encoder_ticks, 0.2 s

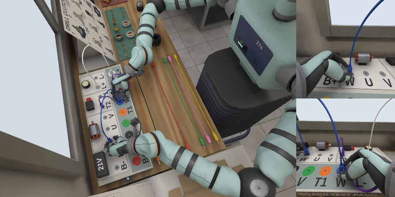R joints 68 48 -64 101 41 -59 134, 616 -53 50, 23 65 -73, 94 -34 -1, 11, tips 13 22 105, 13 56 105, 6 37 62. L joints 73 51 -67 85 46 -41 122, 690 116 52, 27 -66 -71, -93 -38 0, 11, tips 13 -23 105, 13 -56 105, 6 -36 61. Torso joints 181. Base. Camera 589 328 746, -11 -44 -89, -95 30 -3
2824,2597,1319,3202,2520,1377,3572,11,13,22,105,13,56,105,6,37,62,2875,2627,1283,3014,2576,1578,3434,11,13,-23,105,13,-56,105,6,-36,61,181,0,0,2048

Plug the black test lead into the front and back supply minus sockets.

2837,2632,1328,3243,2561,1347,3569,11,12,23,105,12,55,105,5,37,61,2890,2667,1282,3057,2615,1557,3422,11,13,-23,105,13,-55,105,6,-36,62,181,0,0,2048
